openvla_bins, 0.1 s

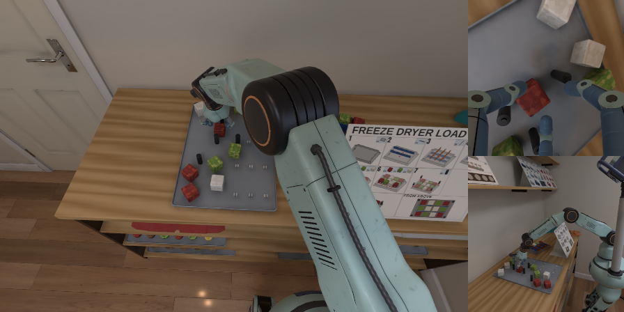R -55 -138 849, 4 20 98, 91 -42 5, 55, tips 0 -36 147, 30 17 147, -30 18 147. Base. Camera 698, 0 -56 -83

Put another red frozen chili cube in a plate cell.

128 130 132 128 128 128 101 128 128 128 128 128 128 128 128 128 128 128 128
